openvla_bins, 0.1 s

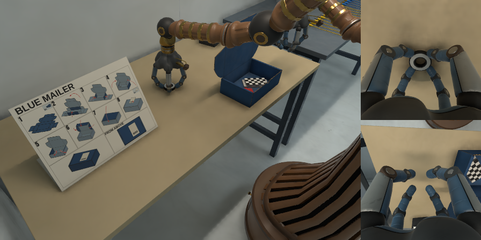R 534 -369 1305, 1 74 68, -100 2 -1, 44, tips 0 -31 179, 32 0 179, 0 32 179, -31 0 179. L -53 -169 1264, 1 74 68, 2 68 -74, 50, tips 0 34 179, 36 0 178, 0 -36 178, -34 0 178. Base. Camera 748, -1 -74 -68

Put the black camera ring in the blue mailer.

128 128 128 128 128 128 58 128 128 128 128 128 128 128 128 128 128 128 128 128 123 122 128 128 128 46 128 128 128 128 128 128 128 128 128 128 128 128 128 128 128
